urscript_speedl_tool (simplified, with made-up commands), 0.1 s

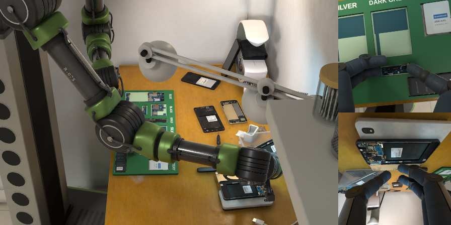R 233 982 1064, -16 79 60, -97 0 -26, 12, tips 0 -15 145, 12 14 147, -12 14 147. L -102 1042 1264, 45 89 0, -17 9 -98, 36, tips 0 28 130, 12 -20 129, -12 -30 130. Base. Camera 1054, 0 58 81, 100 0 0

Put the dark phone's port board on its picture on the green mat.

right: speedl(in_tool([0.000, 0.000, 0.000, 0.00, 0.00, 0.00]), a=5)
right: rq_move(231)
right: set_thumb([0.000, 0.000, 0.000])
right: set_index([0.000, 0.000, 0.000])
right: set_middle([0.000, 0.000, 0.000])
left: speedl(in_tool([0.054, -0.010, -0.089, 0.00, 0.00, 0.00]), a=5)
left: rq_move(177)
left: set_thumb([0.000, 0.000, 0.000])
left: set_index([0.000, -0.049, 0.001])
left: set_middle([0.000, 0.025, -0.002])
set_base([0.000, 0.000, 0.00])
